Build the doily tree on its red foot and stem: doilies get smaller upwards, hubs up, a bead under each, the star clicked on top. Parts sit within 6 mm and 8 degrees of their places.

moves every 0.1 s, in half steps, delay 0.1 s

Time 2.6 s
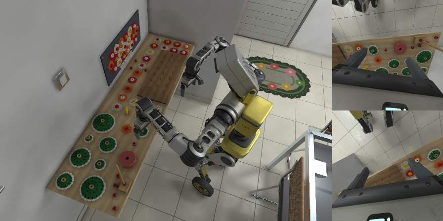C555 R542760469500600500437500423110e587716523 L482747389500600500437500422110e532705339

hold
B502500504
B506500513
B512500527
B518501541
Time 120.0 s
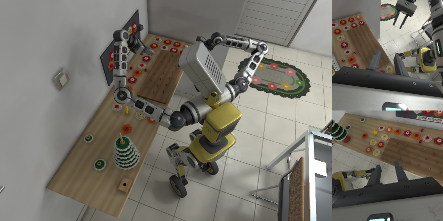C555 R546746517431571484477500597037e653723521 L486709498563571533547500412037e453717422

L498500499 B508500465
L499500497 B506500473
R498500499 B505500481
B503500488
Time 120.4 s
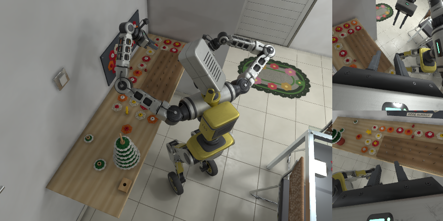C555 R554746522430571491487500599037e661723515 L492709508565571527538500407037e452717438

R497500501 L498500499
hold
hold
hold
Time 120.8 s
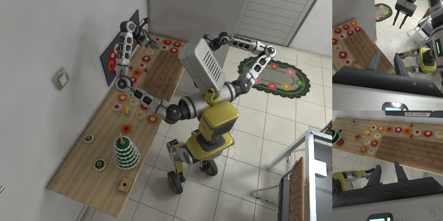C555 R555746522430571492488500599037e663723514 L492709510566571526537500407037e452717441

R502502501 L499502502
R513506506500504500500 L497510505500498500500
R529514514500508500500 L495524511500494500500
R556530530500514500500 L487552527500488500500
R580544542500520500500 L479580543500480500500
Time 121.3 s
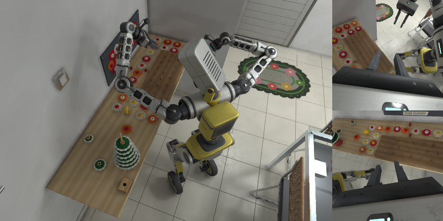C555 R558747524430571494491500600037e665725512 L492711511565571527538500408037e451719441

R592550548498524499500 L477598551500478500500
R593550547500526500500 L474602552500476500500
R593550547500526500500 L474602552500476500500
R594550549500524500500 L474600552500476500500e492538494
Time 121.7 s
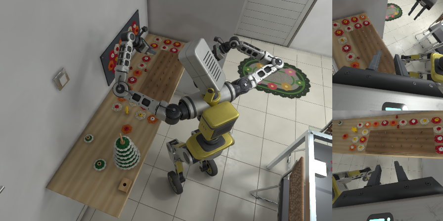C555 R576757533429570506508500600037e677737499 L487731521560571537552500415037e448729439

R592550548500524500500e530542437 L474602552500476500500e493534496
R587546546501524498500e522536444 L474602552500476500500
R567536536501518498500e514526458 L472602551500476500500
R546524523498512499500 L473600554502476501500
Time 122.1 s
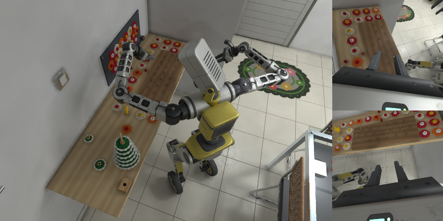C555 R595767543431570518526500597037e684746485 L482752532553571547566500425037e446737438

R525512513 L474600552502476501500
R511506505500502500500 L474600552500476500500
L474600552500474500500
L474602552500474500500
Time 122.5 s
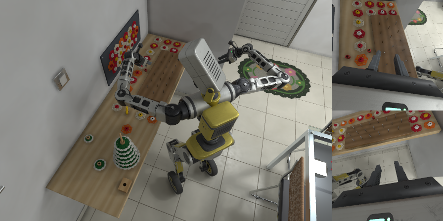C555 R602771547432570522531500595037e685748481 L476774543544571555578500438037e448745441

L472600551500476500500
L472600551500476500500e527534536
L474598552499476502500
L476592548501478503500
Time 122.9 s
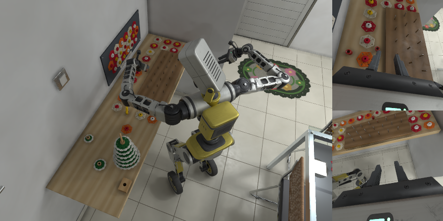C555 R602771547432570522531500595037e685748481 L470796554534571562588499453037e453754448

L481572538502482501500
L487548525500488500500
L493524514500492500500
L496510507
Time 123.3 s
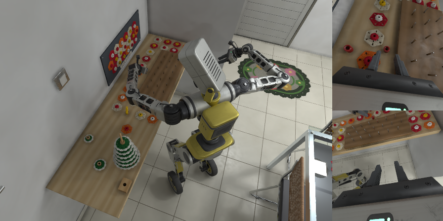C555 R602771547432570522531500595037e685747481 L466812562525571566593500464037e460760455

hold
hold
hold
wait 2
L505508512500500500497
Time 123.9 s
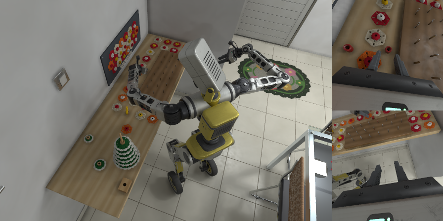C555 R602771547432570522531500595037e685747481 L466813563524571566594500466037e461761456

L513516524
L516522530500500500497
L512520530
L510516525500500500497
